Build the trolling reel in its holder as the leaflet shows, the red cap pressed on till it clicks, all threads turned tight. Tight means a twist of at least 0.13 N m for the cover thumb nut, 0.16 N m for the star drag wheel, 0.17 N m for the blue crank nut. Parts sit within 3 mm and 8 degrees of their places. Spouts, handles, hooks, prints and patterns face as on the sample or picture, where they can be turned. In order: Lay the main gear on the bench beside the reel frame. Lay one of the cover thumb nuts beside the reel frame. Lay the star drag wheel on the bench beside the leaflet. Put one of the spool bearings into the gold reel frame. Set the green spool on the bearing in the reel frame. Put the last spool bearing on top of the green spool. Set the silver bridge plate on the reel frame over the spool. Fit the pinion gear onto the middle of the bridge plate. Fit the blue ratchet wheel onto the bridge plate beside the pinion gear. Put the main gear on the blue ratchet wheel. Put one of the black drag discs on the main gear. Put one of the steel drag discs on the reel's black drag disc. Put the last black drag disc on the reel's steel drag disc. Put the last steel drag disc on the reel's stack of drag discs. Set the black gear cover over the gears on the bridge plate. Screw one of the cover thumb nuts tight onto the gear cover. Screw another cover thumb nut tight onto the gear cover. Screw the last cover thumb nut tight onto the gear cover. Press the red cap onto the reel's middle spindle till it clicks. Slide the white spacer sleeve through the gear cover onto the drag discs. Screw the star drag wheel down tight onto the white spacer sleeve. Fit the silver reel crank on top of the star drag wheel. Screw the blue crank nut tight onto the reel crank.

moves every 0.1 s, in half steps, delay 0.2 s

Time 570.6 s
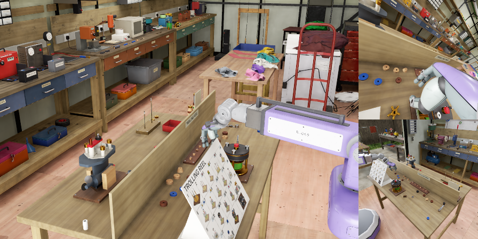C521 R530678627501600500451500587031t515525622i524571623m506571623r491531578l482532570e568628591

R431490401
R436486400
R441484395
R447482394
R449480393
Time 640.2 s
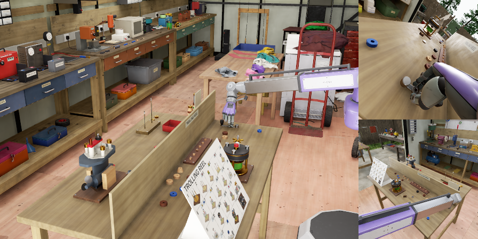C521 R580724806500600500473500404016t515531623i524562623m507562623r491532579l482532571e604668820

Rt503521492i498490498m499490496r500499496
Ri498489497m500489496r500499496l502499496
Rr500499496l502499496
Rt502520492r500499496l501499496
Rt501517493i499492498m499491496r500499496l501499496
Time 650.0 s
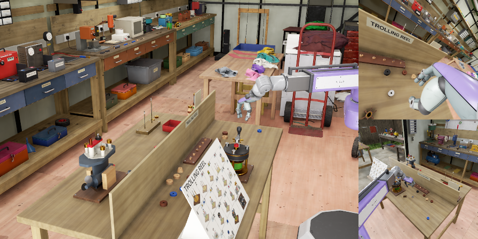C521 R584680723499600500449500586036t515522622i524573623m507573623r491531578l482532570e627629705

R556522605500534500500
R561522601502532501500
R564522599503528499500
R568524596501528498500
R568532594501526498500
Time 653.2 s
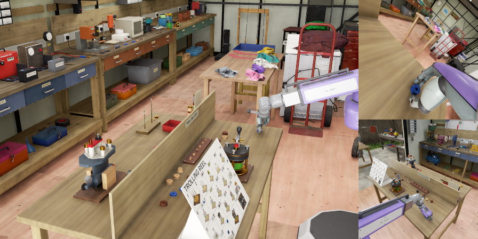C521 R620724785500600500518500598028t515527622i524570623m507569623r491531578l482532570e642666752

Rt502515494i499494498m499493497r500499496l501499496
Rt502521492i499490497m499489496l502499496
Ri499490498r500499496l502499496
Rt501517494m500490496r500499496l502500496
Rr500499496l501499496
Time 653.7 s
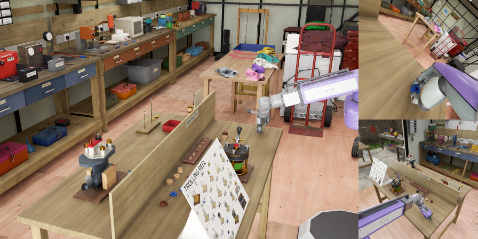C521 R620724785500600500518500598017t516533621i523565623m506565622r491531576l482532568e642666752

Rr500499496l501499496
Rr500499496l500499496
hold
R501488498500498500500r500499496l500500498
R501466494500494500500r500499496l500501498
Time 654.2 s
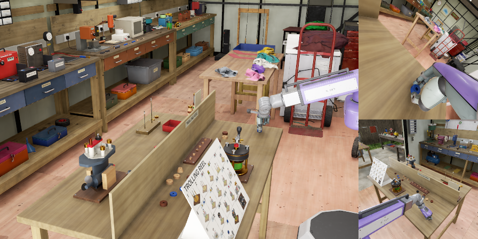C521 R620724785500600500518500598016t515533621i524564623m506564622r492529570l484530560e642666752

R497442477500484500500
R491428460500472500500r500500496l500501499
R484424441500462500500
R474430431499460502500
R463438425499458502500
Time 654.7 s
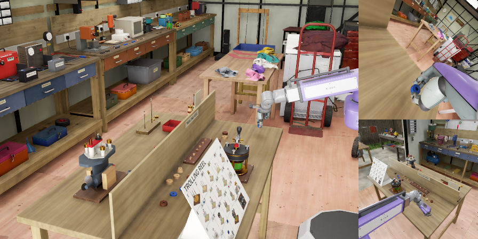C521 R619713780501600501505499600016t515533621i524564623m506564622r492528566l483531557e644658748

R455446422499458502500
R449454418500458500500
R442460417500458500500
R436466413499458502500
R432470411497458501500
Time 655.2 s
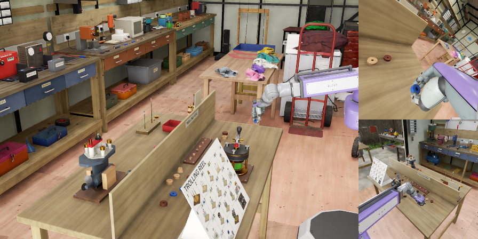C521 R610700763500600501473499596016t515533621i524564623m506564622r492528565l483531557e646646735

R430474407497458501500
R428478406497458501500
R429478404499458502500
R431476405499458502500
R435472406499458502500
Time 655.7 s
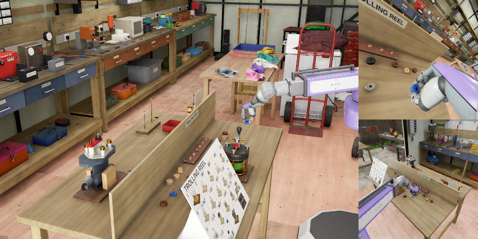C521 R591693738501600501438500579016t515533621i524564623m506564622r492528565l483531557e637640721

R441472404497458501500
R447466406497458501500
R452462404497458501500
R461458402499458502500
R471452404499458502500
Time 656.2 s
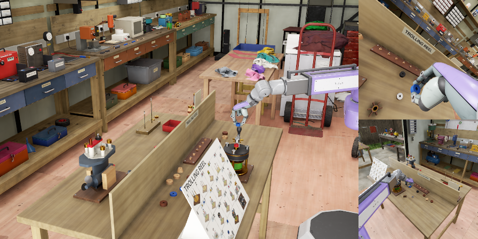C521 R576685714500600501414500552016t515533621i524564623m506564622r492528565l483531557e627635708

R482446405497458501500
R492438404497458501500
R501440405497460501500
R507442402497458501500
R507464406497460501500
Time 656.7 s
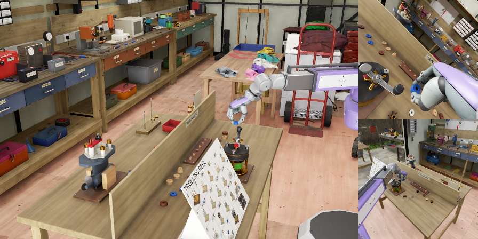C521 R570673689500600501402500519016t515533621i524564623m506564622r492528565l483531557e623625696

R502500410498462499500
R495534430498470499500
R492552458498482499500
R493548484
R497526498
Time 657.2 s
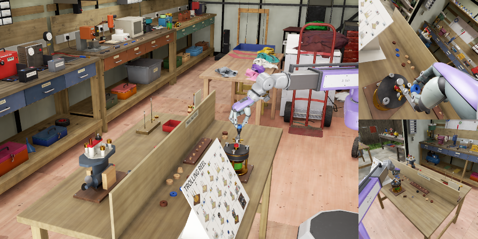C521 R571671668500600501401500488016t515533621i524564623m506564622r492528565l483531557e622621684

hold
hold
hold
R502506504
R503512507499500502500
R504514505
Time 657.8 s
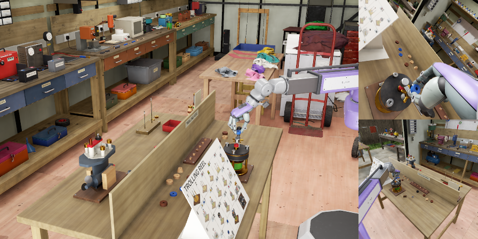C521 R570676667500600500401500487016t515533621i524564623m506564622r492528565l483531557e621626683

R502512504
hold
Rt501516494i498490497r500501498
R502498501
hold
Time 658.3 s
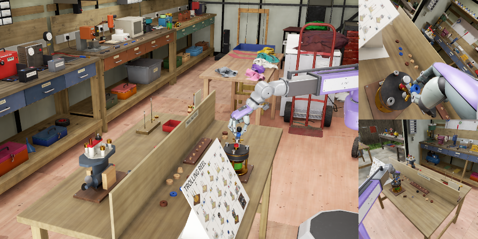C521 R570679668499600500401499487016t515533621i524564623m506564622r492528565l483531557e621629684

hold
R502502501
R502504501
hold
hold
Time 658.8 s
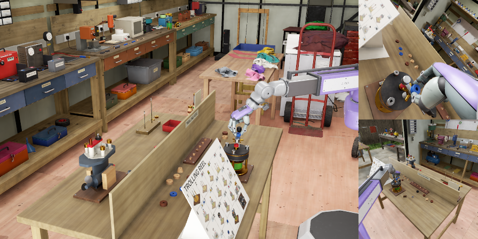C521 R570680668500600500401499487016t515533621i523564622m506564622r492529564l483531556e621629684

hold
R502498501500546500500t502515495i499491498m500491497
R502498501501592498500t502514495i499492498m500492497
R500496500500618500500t502513496
R500496500502622501500t502512496m500493497
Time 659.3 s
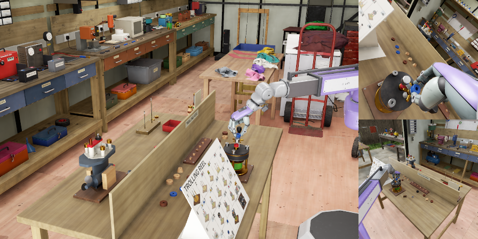C521 R570680667500600500400500505016t514533621i524564623m506564622r492529564l483531556e621630682

R500496500502624501500i498493498
R502496501503614499500t502510497i499495499m500495499
R502496501503578499500t501503499i500498500m500498500r500500499
R502496501501530498500t500500499i500501500m500501500r500500501l501500500
R501498503500466500500t500499500r499500500l500500499
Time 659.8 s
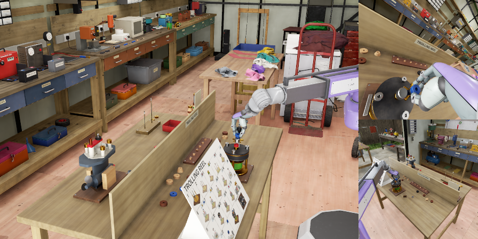C521 R570680667499600500449500586017t515532622i524564622m507564622r492529564l483531556e612629659

R502498504500416500500i500501500m500501500r500500499l499500500
R503498502500386500500t500499500i500501500m500501500r500500499l499500500
R503496502500380500500m500499500r499503513l499501515
R502496504499378502500i500501500
R502496504499386502500t501506499i499498500m499498500r499502510l500501511
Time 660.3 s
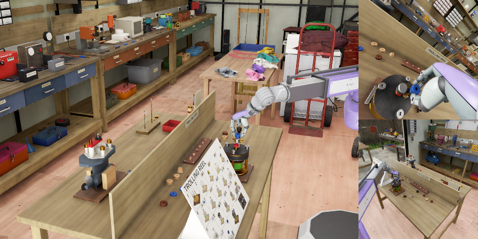C521 R570680667501600500414500552021t515529622i524566623m507566623r492529565l482531556e617629665

R501496503498422503500t502512497i499495499m499495498r500500499l501501500
R500496500498468503500t502515495i499493498m499493497l502500496
R502498501497532501500r500499496
R503498499498584499500t501514495i499494499m500495498r500499496l502500496
R501498498500614500500r500499496l501499496
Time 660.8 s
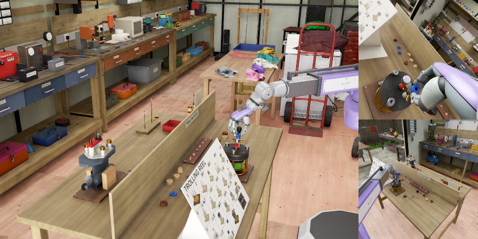C521 R570680668499600500400499492017t515531621i524564622m506564622r491531575l483532566e621629683

R500498500502622501500t501513496r500499496
R499498502502624501500m500494498r500499496l500499496
R499496502502616501500t501510497i499495499m500495499
R499496502503580499500t500504499i500499500m500499500r500501500l500501500
R501498503503530499500t500500499i500501500m500501500r500501502l500500502
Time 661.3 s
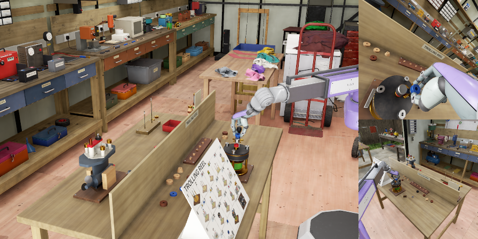C521 R570680667499600499435500576017t515532621i523564623m506564622r492529570l483530560e615629663

R502498504501466498500t501500500
R502498504500416500500t501500500i500502500m500501500l500500502
R503498502500388500500t501500500i500502500m500502500
R503498502499380502500t500499500i500499500m500500501r500501507l499502509
R501498503497378501500i500496500m500496500
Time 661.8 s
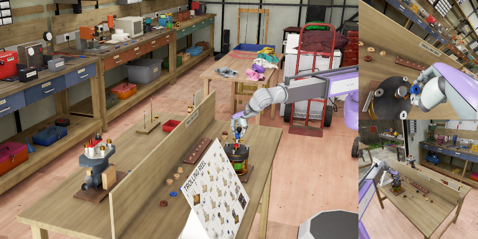C521 R570680667500600500427500568021t515530622i524566623m506565622r492530571l483531562e613629661

R501496503499386502500m500496500
R501494503498422503500t501503500i500499500m500500499r500501501
R502496501498470503500t501509498i499497499m500498499r500500497l501500499
R503498499497534501500t502514496i499494498m500496498r500499496l501499496
R503498499498584499500t502514495i499493498m500495498r500499496l502499496
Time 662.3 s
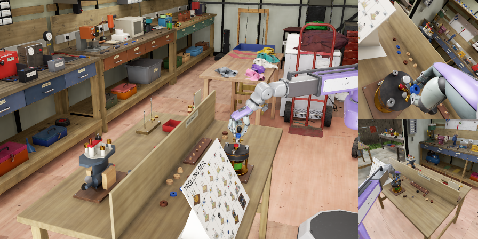C521 R570680668500600500400500490020t515530622i524565623m506564622r492531578l482532570e621629682

R501498498500614500500t502513496i499492498m500494498r500499496l502499496
R500496500502620501500r500499496l501500496
R500496500502622501500t503512496r500499496l501499496
R500496500502616501500t503509497i499494499m500495498
R500496500502580501500t501503499i500498500m500499500r500500501l500500501
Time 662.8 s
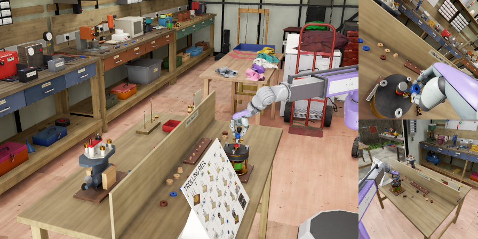C521 R570680667500600499421500561016t514532621i524564623m506563622r492530573l483531563e618630668

R501496503503530499500t500500499i500501500m500501500r500501503
R501498503501466498500t500499500i500501500m500501500
R501498503501416498500i500502500m500501500l500500502
R503498502500386500500t501500500m500502500
R503496502499380502500t502499500i500499500r499501504l499501507
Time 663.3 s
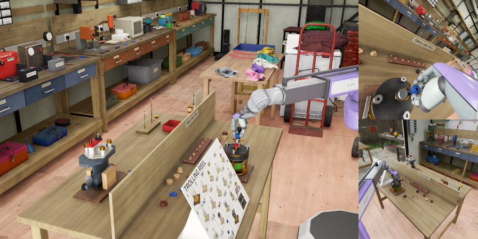C521 R569680667500600500441500581020t513530621i524566623m506565622r492530574l483531564e610630658

R502496504497380501500i500497500m500501500
R502496504499388502500t501506499m500498500r500500502l499501504
R501496503498422503500t501512497i499495499m500494499r500499496l501500498
R501496503498468503500t501515496i499493498m500493498l502499496
R502498501497534501500r500499496
